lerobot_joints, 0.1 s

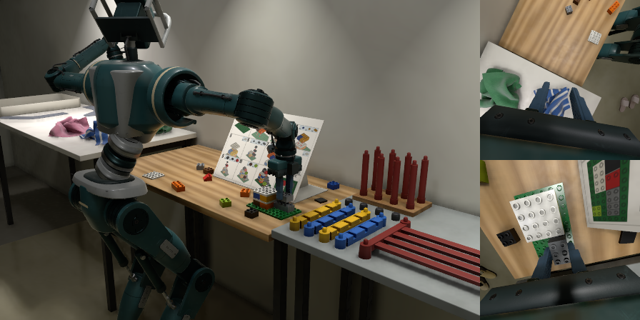R joints 61 95 -85 121 -100 69 121, 298 -425 57, -1 0 -100, 100 -4 -1, 30. L joints 98 102 -70 98 114 -113 -70, 285 501 322, 9 -33 -94, -97 -24 -1, 40. Torso joints 338. Base. Camera -785 -1367 584, 66 70 -28, 73 -69 -1
{"right_j1.pos": 61.1, "right_j2.pos": 94.9, "right_j3.pos": -84.8, "right_j4.pos": 121.1, "right_j5.pos": -100.4, "right_j6.pos": 68.9, "right_j7.pos": 120.5, "right_grip.pos": 28, "left_j1.pos": 98.2, "left_j2.pos": 101.8, "left_j3.pos": -69.6, "left_j4.pos": 98.4, "left_j5.pos": 114.0, "left_j6.pos": -112.6, "left_j7.pos": -69.7, "left_grip.pos": 37, "t1.pos": 338.0, "forward.pos": 0.0, "left.pos": 0.0, "turn_left.pos": 0.0}

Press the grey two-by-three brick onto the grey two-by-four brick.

{"right_j1.pos": 61.0, "right_j2.pos": 94.9, "right_j3.pos": -84.9, "right_j4.pos": 121.0, "right_j5.pos": -100.5, "right_j6.pos": 68.8, "right_j7.pos": 120.5, "right_grip.pos": 0, "left_j1.pos": 98.2, "left_j2.pos": 101.8, "left_j3.pos": -69.6, "left_j4.pos": 98.4, "left_j5.pos": 114.0, "left_j6.pos": -112.6, "left_j7.pos": -69.7, "left_grip.pos": 37, "t1.pos": 338.1, "forward.pos": 0.0, "left.pos": 0.2, "turn_left.pos": 0.0}
